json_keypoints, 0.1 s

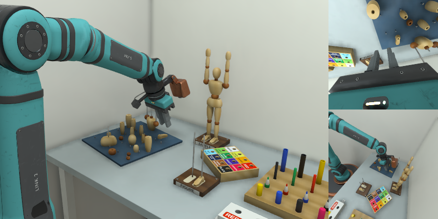R 671 119 104, 35 -4 -94, 11 99 0, 23. Camera -200 -627 577, 71 61 -34, 66 -75 2
{"arm": {"points": [629.9, 124.0, 216.6, 669.0, 97.9, 104.1, 673.7, 140.4, 104.0]}}

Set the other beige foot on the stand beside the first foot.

{"arm": {"points": [655.4, 167.7, 190.9, 689.6, 141.6, 76.9, 695.2, 184.1, 76.9]}}
